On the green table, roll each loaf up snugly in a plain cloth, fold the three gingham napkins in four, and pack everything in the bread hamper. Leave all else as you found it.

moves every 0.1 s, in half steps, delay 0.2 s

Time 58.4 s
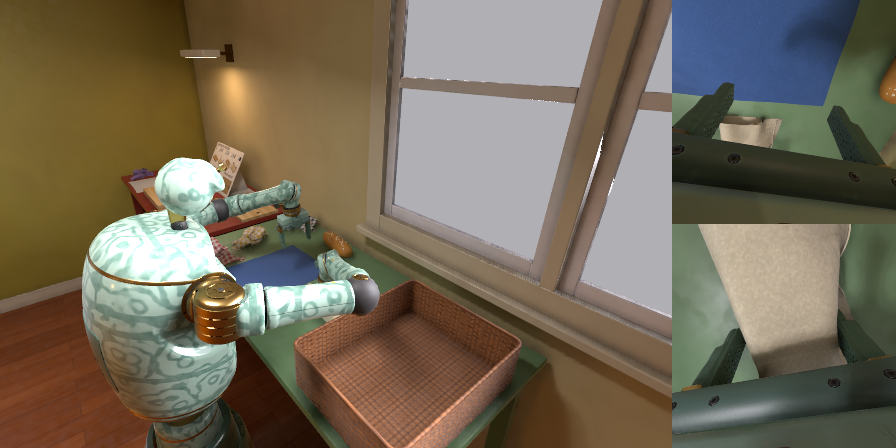C525 R487701504488597521579496561084e511629424 L460669562508600506584490553099e386635566

hold
R500500500500500500497
R500498500
R499498499500500500497
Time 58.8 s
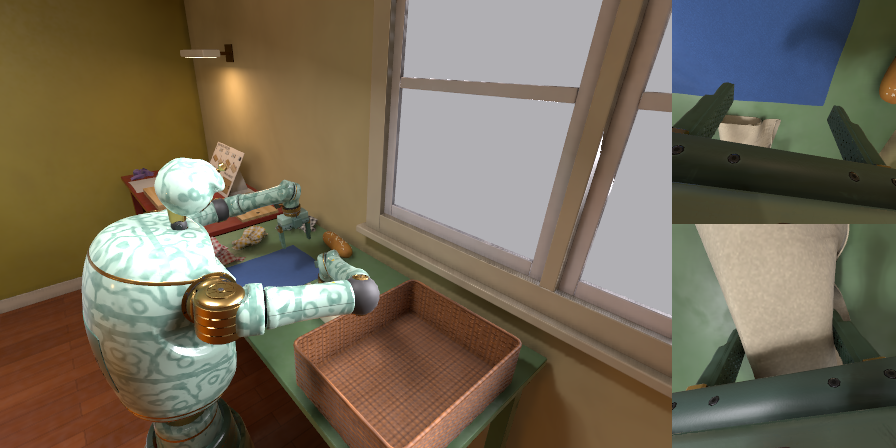C525 R487701504488597521579496561078e511629424 L460669562508600506584490553099e386635566

hold
R499498499500500500497
hold
R500500500500500500497
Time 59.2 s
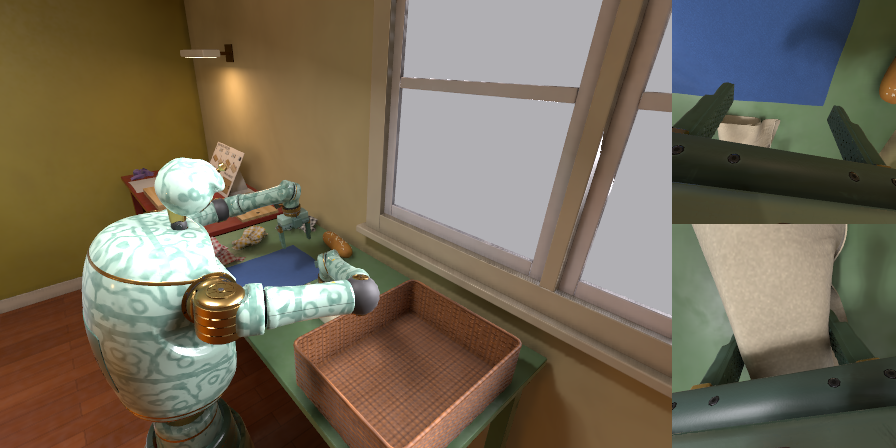C525 R487701504488597521579496561072e511629424 L460669562508600506584490553099e386635566

R500500500
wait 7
R500490500
R500482500
R501472501
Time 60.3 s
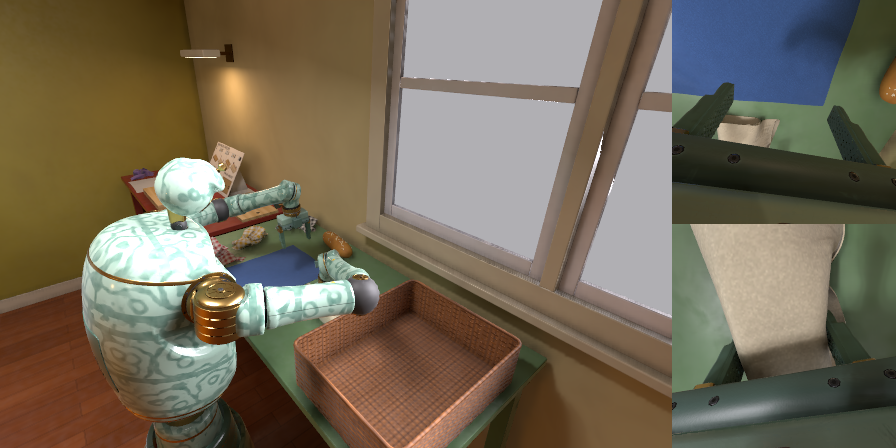C525 R487701504488597521579497561071e511629425 L460669562508600506584490553099e386635566

R503466503
R504462504
R506462505
R509464505
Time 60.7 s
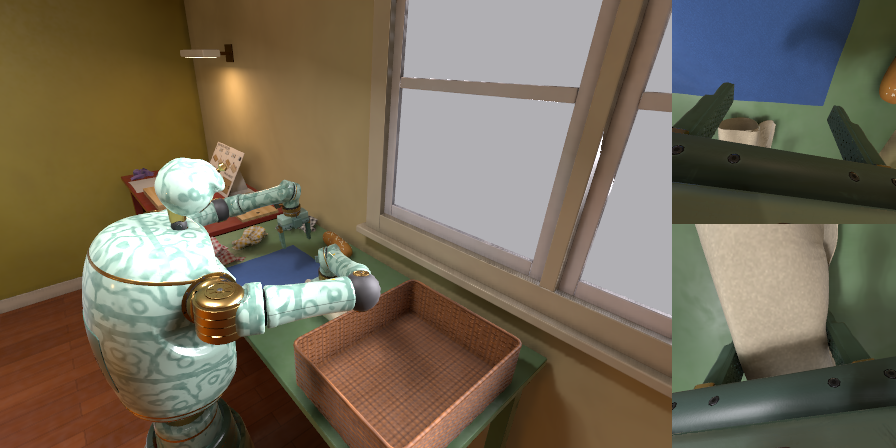C525 R487695504488597521579496561071e511626424 L460669562508600506584490553099e386635566

R510466507
R512470508
R515470511
R513476509
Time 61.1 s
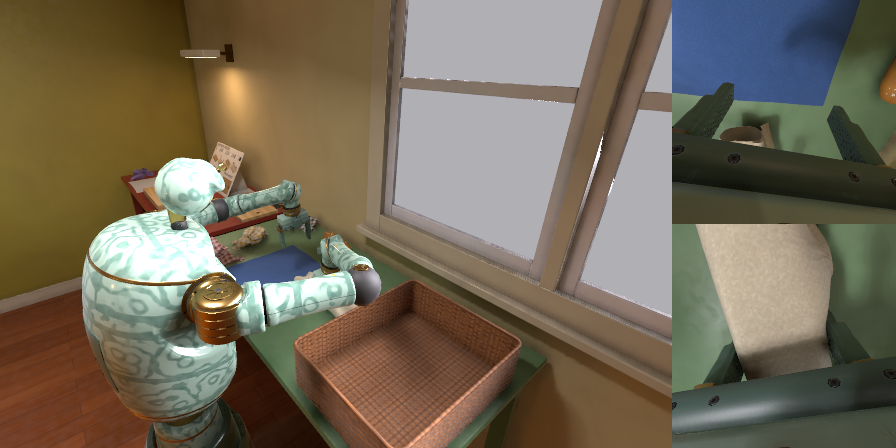C525 R489688506488597521579497561071e512622425 L460669562508600506584490553099e386635566

R507484507
R503490503
hold
hold
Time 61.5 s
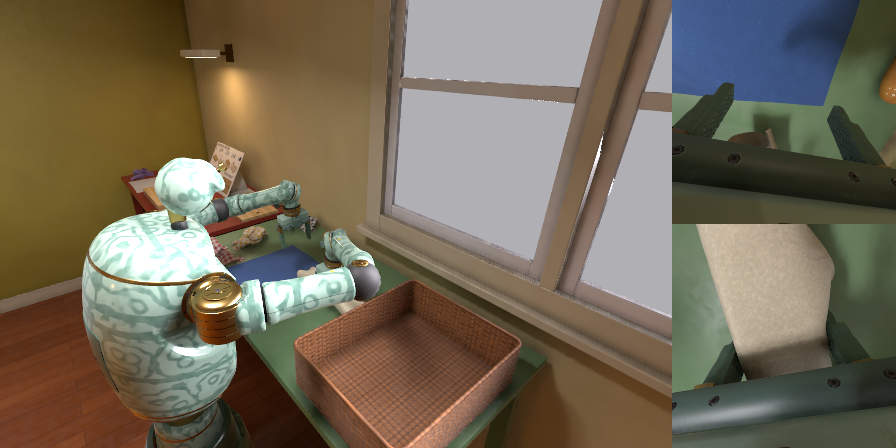C525 R492684508488597521579497561071e511620426 L460669562508600506584490553099e386635566

hold
hold
hold
hold
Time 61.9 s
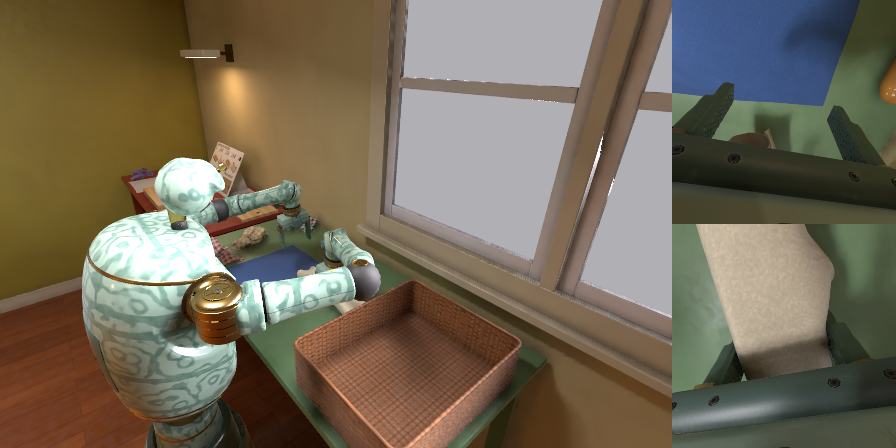C525 R492684508488597521579497561071e511619426 L460669562508600506584490553099e386635566

hold
hold
hold
hold
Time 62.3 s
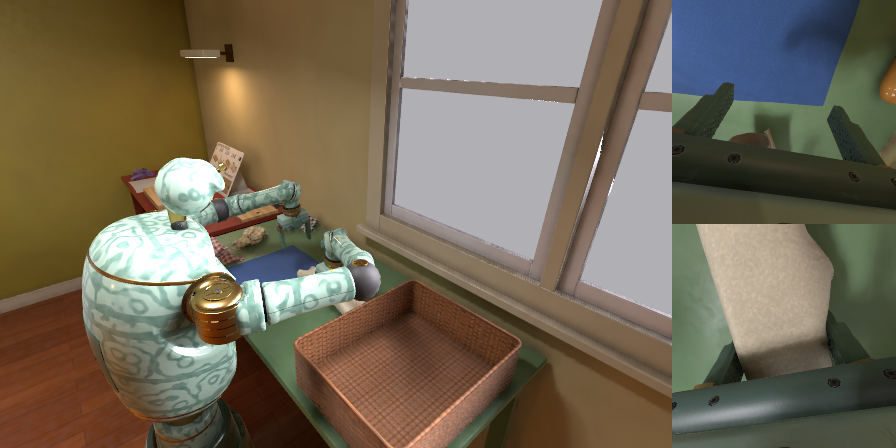C525 R492684508488597521579497561071e511619426 L460669562508600506584490553099e386635566

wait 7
R501506501
R506514505
R512520508
R515524511
R516524512
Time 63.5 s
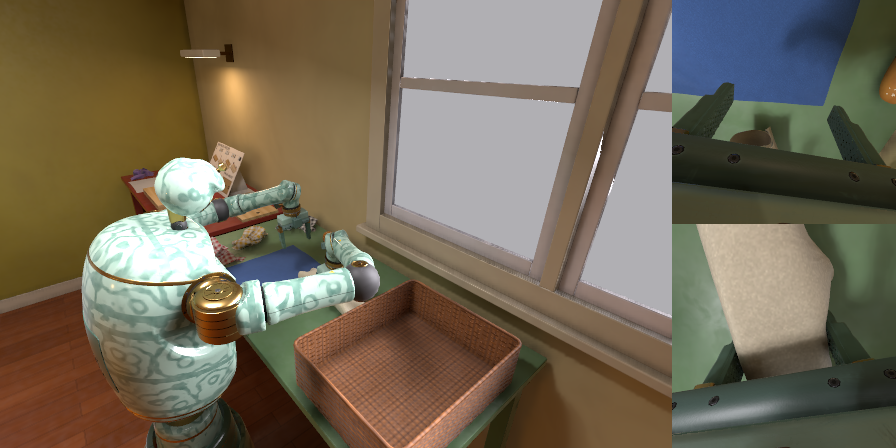C525 R493686508488597521579497561071e511620426 L460669562508600506584490553099e386635566

R519522515501500499500
R521520516
R522518515
R523514516501500499500
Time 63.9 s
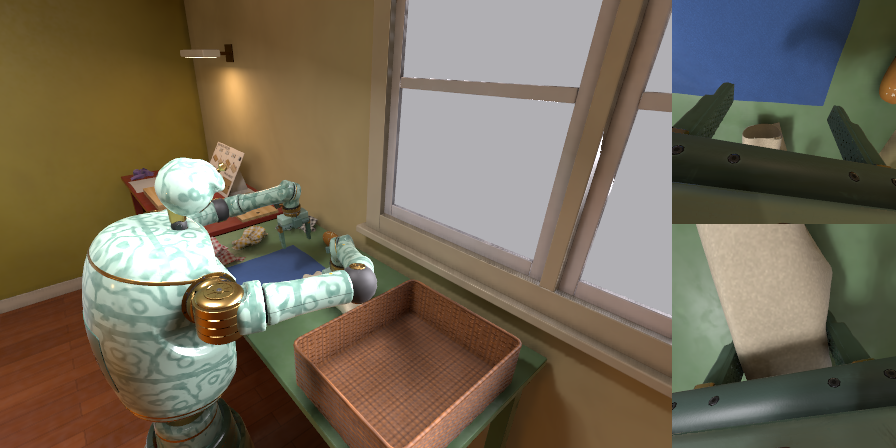C525 R497692512488597521579496561071e510624429 L460669562508600506584490553099e386635566

R523512519
R525510517501500499500
R526510519
R526508519501500496500
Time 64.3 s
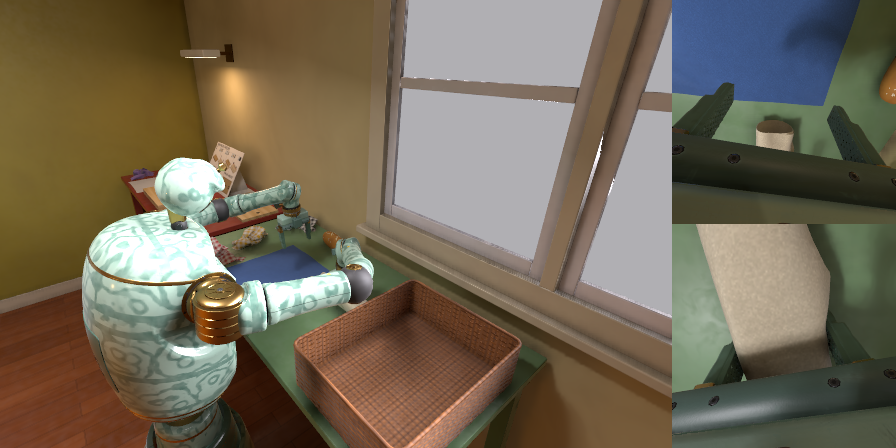C525 R502696516488597522579496561071e508627432 L460669562508600506584490553099e386635566

R525506520
R525504520
R526502522501500499500
R528502520
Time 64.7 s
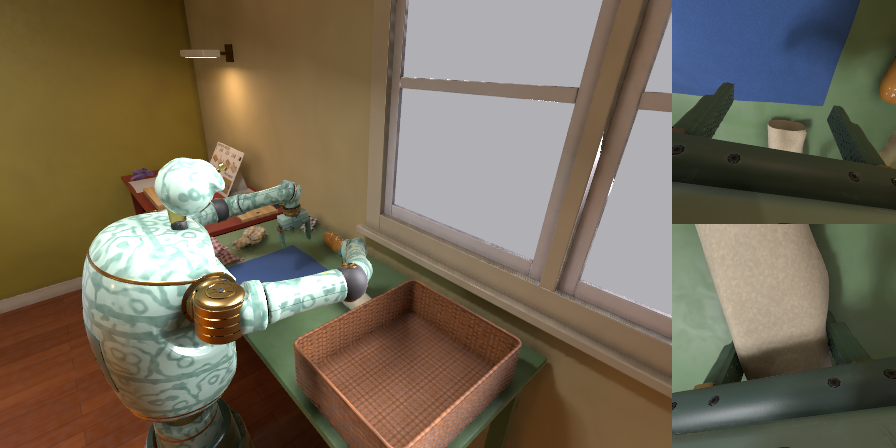C525 R508698520490597522579494561071e505629437 L460669562508600506584490553099e386635566

R528504520503500497500
R528504520
R525504520503500497500
R521502516503500497500
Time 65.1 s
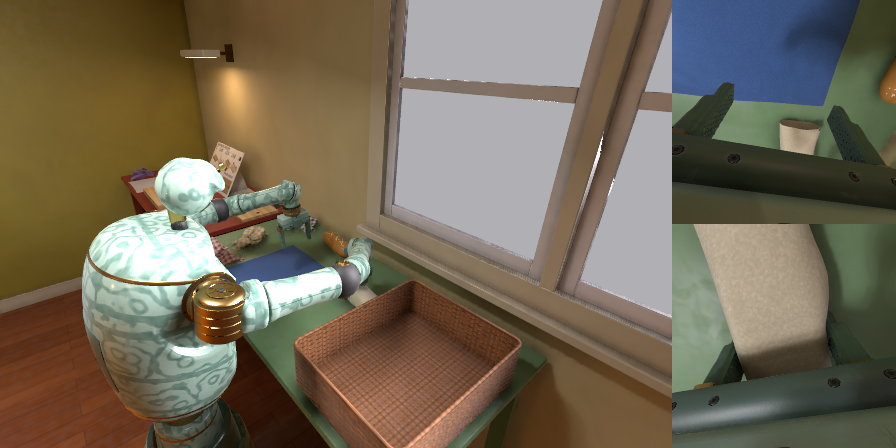C525 R514700525491597523579493561071e501631443 L460669562508600506584490553099e386635566

R515500511
hold
R500498500
hold
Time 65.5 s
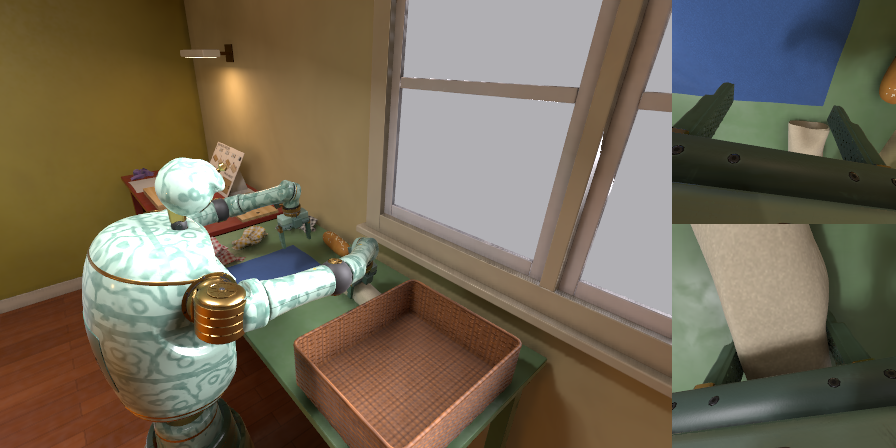C525 R518701528492597524579491561071e496632448 L460669562508600506584490553099e386635566

hold
R500500500
hold
hold
hold
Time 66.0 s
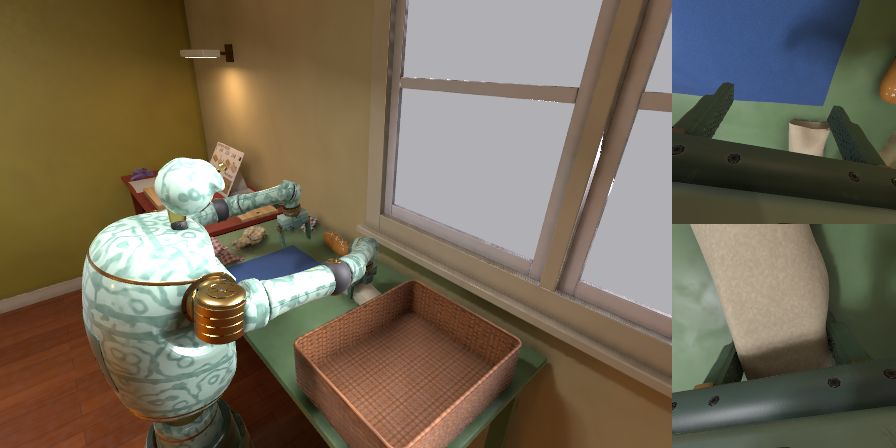C525 R518701528492597524579491561071e496633449 L460669562508600506584490553099e386635566

R500500500500502500490
R500500500501502499492
hold
R500502500499500499528
R500500500
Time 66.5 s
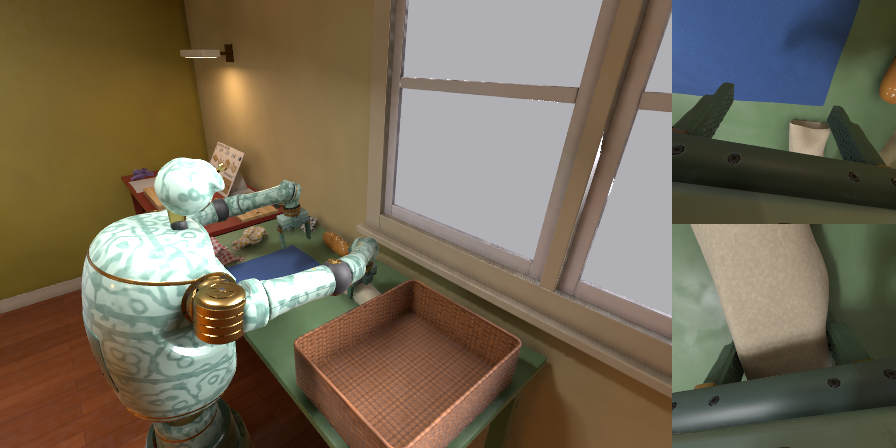C525 R518701528492597525579491560071e496633449 L460669562508600506584490553099e386635566

R499498499500500500500
hold
hold
hold
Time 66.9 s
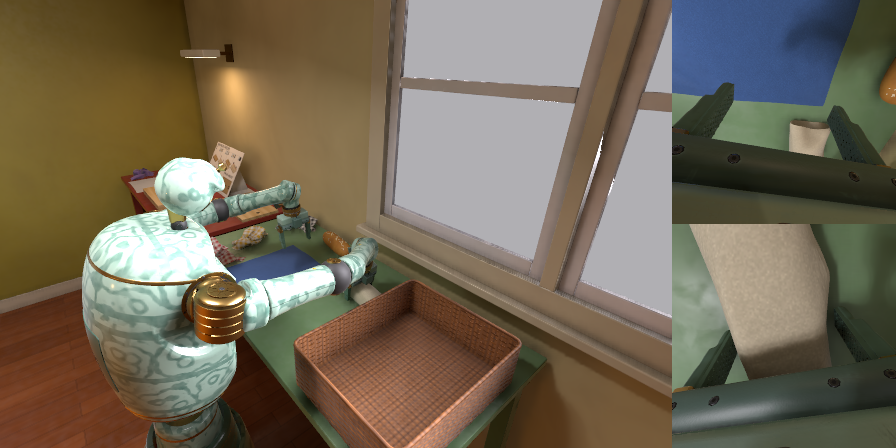C525 R518701528493597524579491560099e496633449 L460669562508600506584490553099e386635566

hold
R501476496
R502454489
R502432480
R497422473
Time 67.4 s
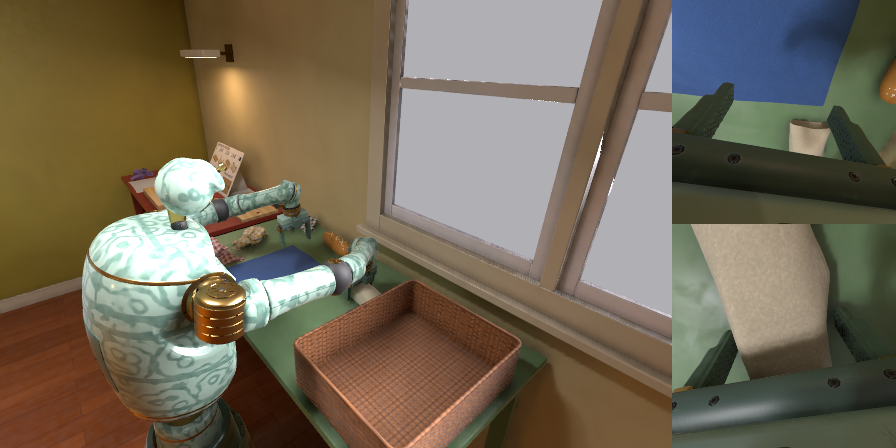C525 R518700528493597524579491560099e497631448 L460669562508600506584490553099e386635566

R487422464497500500500
R477430454493500499500
R467438448491500498500
R458446442490500496500
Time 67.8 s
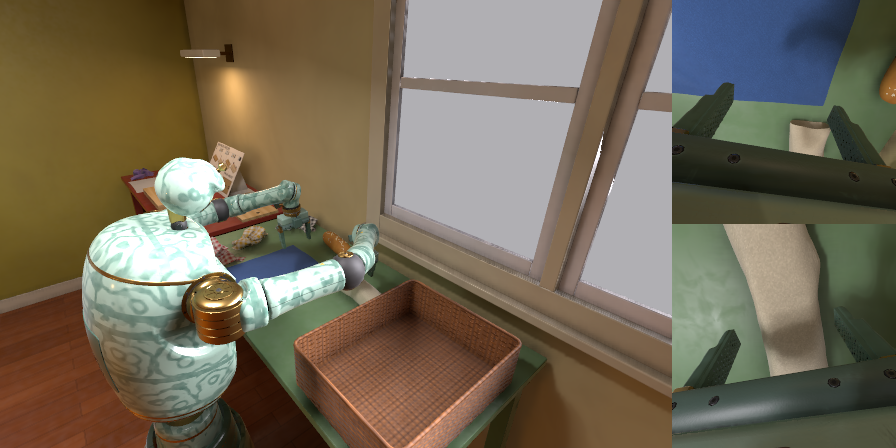C525 R518684522493597524579491560099e504621439 L460669562508600506584490553099e386635566

R451458438489502498500
R445466436489502498500
R442474436490500496500
R444482437491500498500
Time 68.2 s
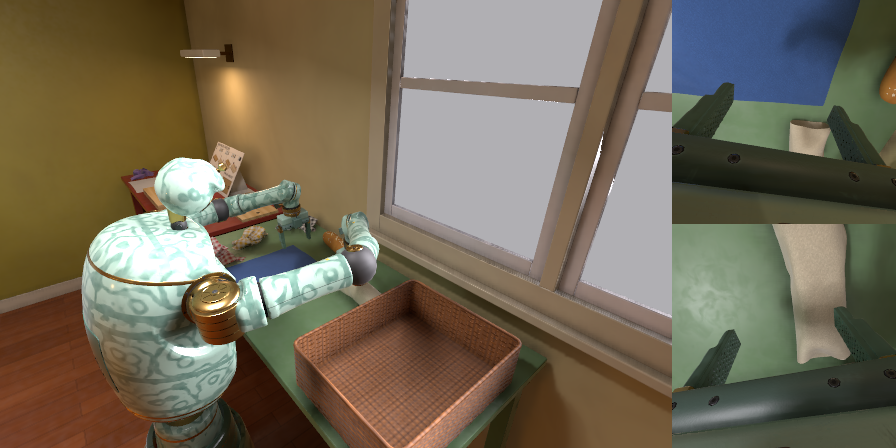C525 R509672510496598518579492560099e510611429 L460669562508600506584490553099e386635566

R452490448493500499500
R466496466493500499500
R481500482
hold
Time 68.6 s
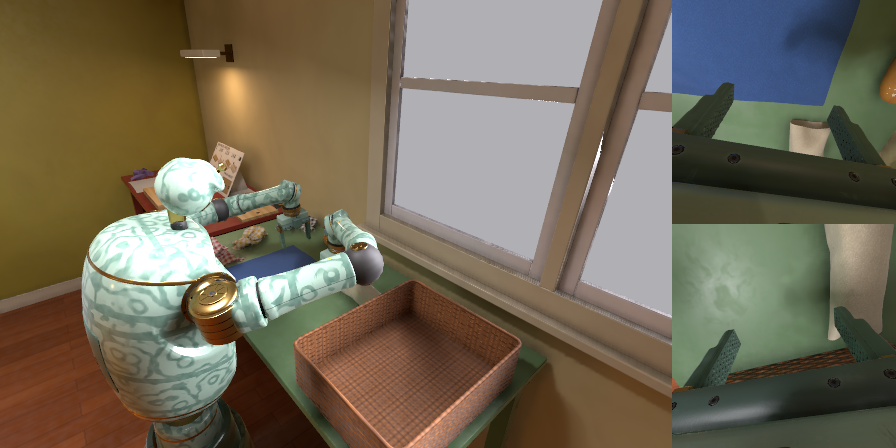C525 R498668497499599512579493560099e512605420 L460669562508600506584490553099e386635566

R499498499
R499498499
B500501499
B498507491
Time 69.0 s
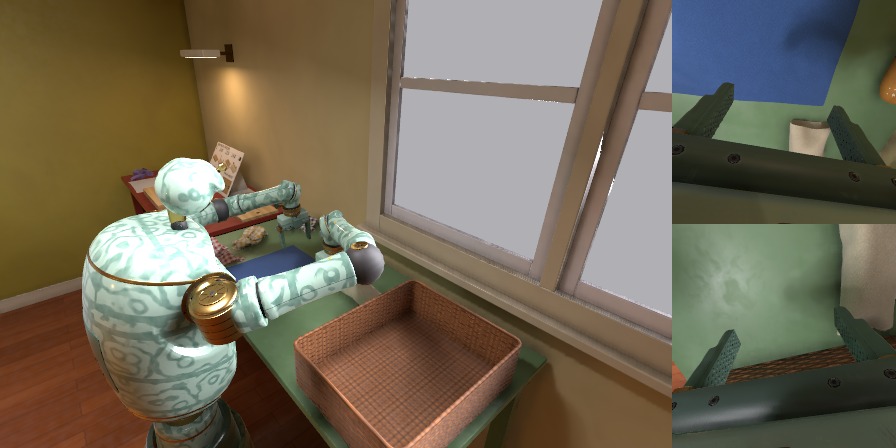C525 R496668495499600510579495560099e512604420 L460669562508600506584490553099e386635566

B496518476
B494530461
B492538451
B491540448
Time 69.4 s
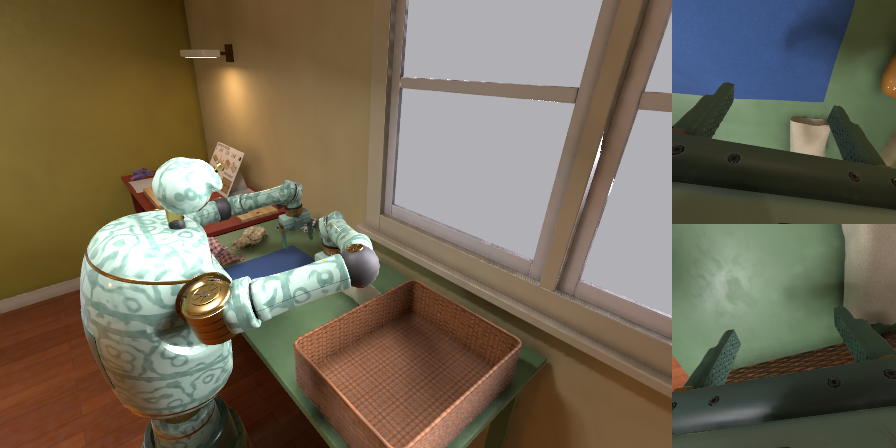C525 R495668493499600510582495557099e509604418 L462668562508600505587490549099e388635568

B492536452
B494529461
B497517477
hold
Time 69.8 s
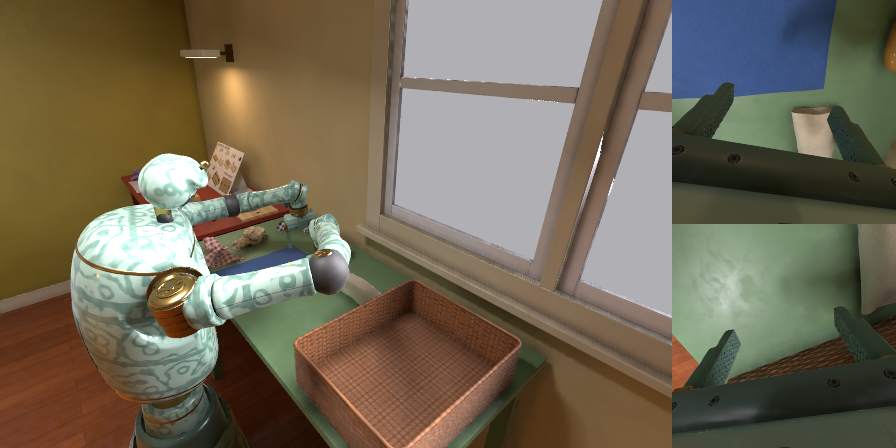C525 R489668488501600510590495544099e493604411 L467668560509600504593490536099e395635578

hold
hold
hold
hold
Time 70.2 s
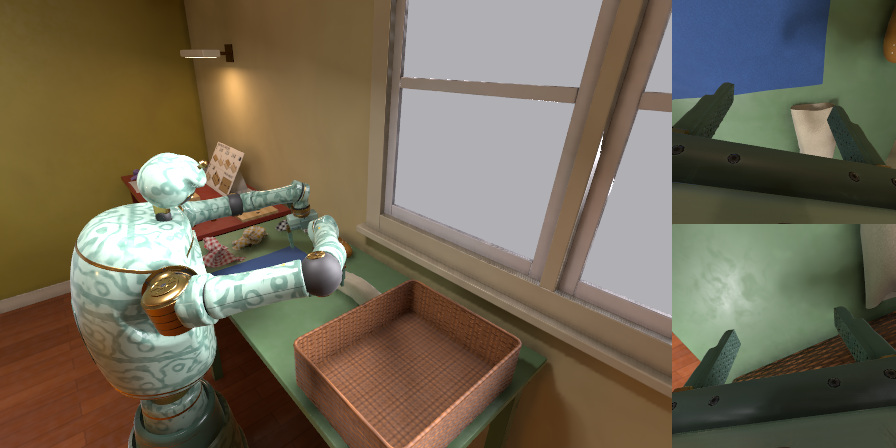C525 R489668486501600510591495542099e488604410 L469669560509600504594490534099e398635580

hold
hold
R499498499 L499498499
hold
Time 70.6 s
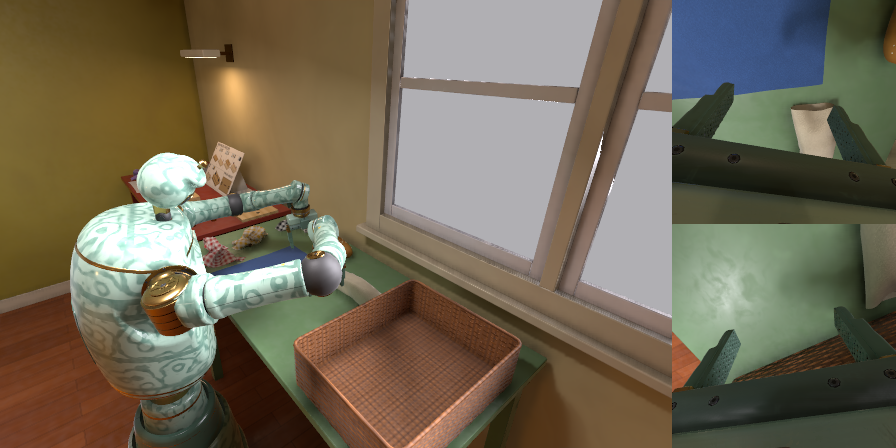C525 R489668487501600510591495542099e489604410 L469669560509600504594490534099e398635580

Re503504500 Le502502504
R500498500e504508498 L500496500e505504507
Re504510498 Le506506508
R500496500e504510498 Le506506508
Re507512498 Le506508511
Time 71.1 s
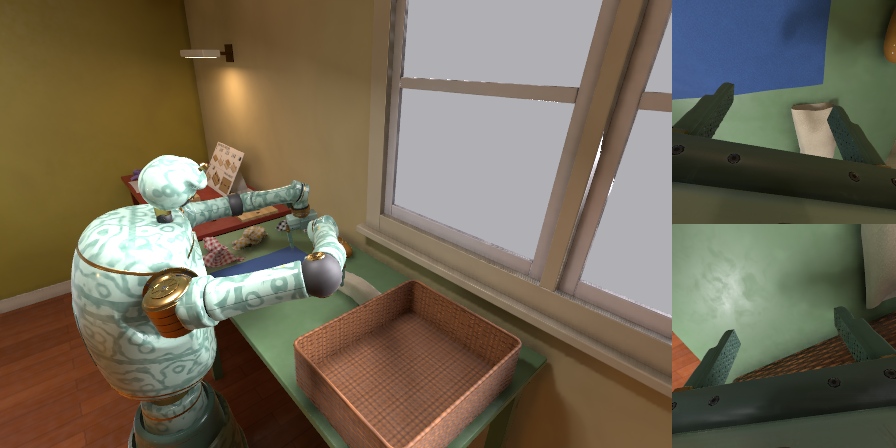C525 R489668487501600510591495542099e489605410 L469669560509600504594490534099e398635581

R499496499e507516498 Le508508512
Re507518498 Le508510512
Re508518500 Le509510511
R497498500e507520501 L499496499e509510511
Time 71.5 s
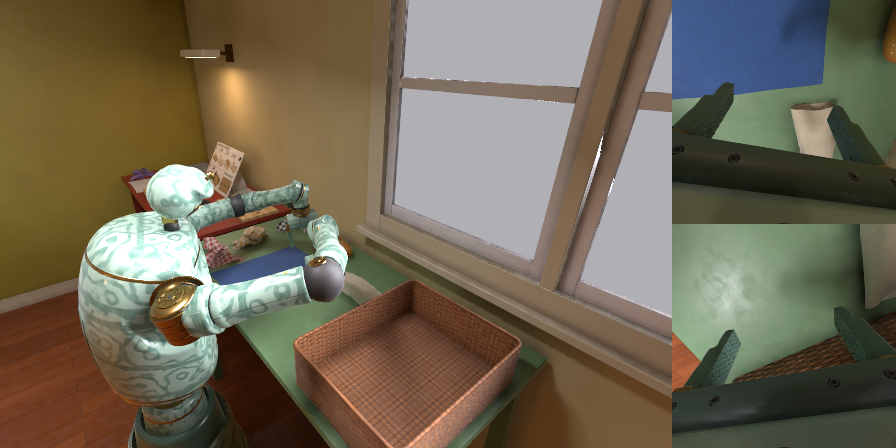C525 R489668487501600510591495542099e490608409 L469668560509600504594490534099e400637583

Re507518501 Le509508511
R500498500e507518501 Le509508511
Re507520501 Le509510511
Re507520501 Le509510511
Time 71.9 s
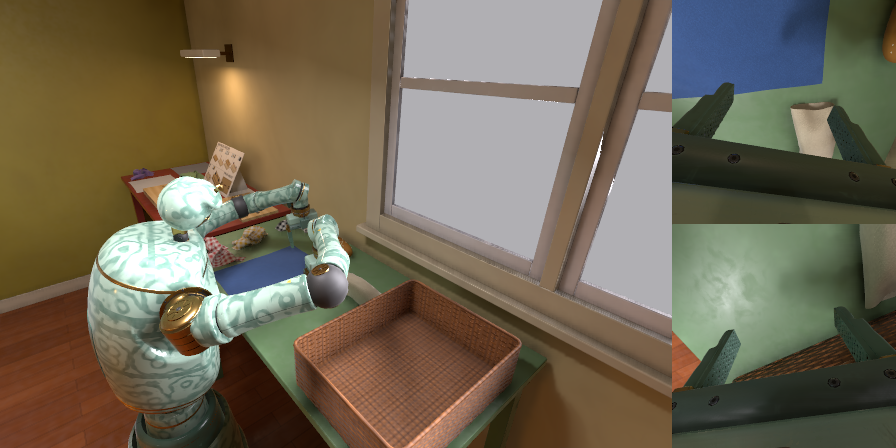C525 R489668487501600510591495542099e492612409 L469668560509600504594490533099e402639585

Re509522502 Le509510511
Re509524502 L500498497e510510509
Re509522502 Le509508508
R500500500e506518503 Le506508508
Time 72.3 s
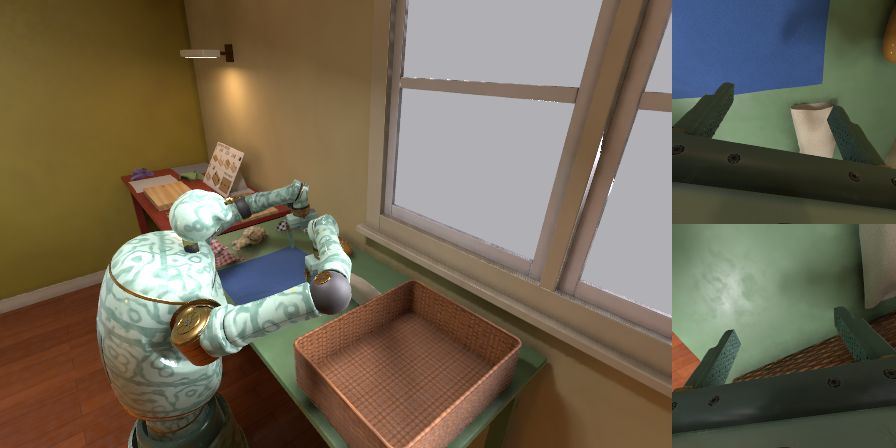C525 R489668487501600510591495542099e494617409 L469668560509600504594490534099e404641588

Re506516503 Le505508507
Re506514503 L500502500e504508504
R500500500e504510501 Le503506503
Re503508503 Le503504503
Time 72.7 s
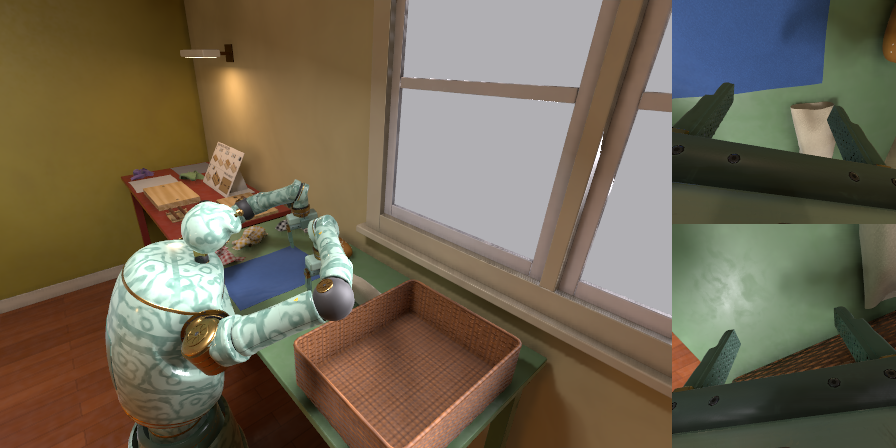C525 R489668487501600510591495542099e495621410 L469668560509600504594490534099e405643589

hold
hold
hold
hold
